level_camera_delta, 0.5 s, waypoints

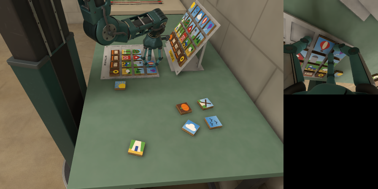R 53 528 777, -4 99 -14, 7 -14 -99, 52, tips 0 -67 153, 15 8 152, -16 9 152. Base. Camera 1378, 1 69 72, 100 -1 0

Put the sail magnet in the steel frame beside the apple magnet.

R501485495500501500499t500501500i500500500m501500500 B500500500
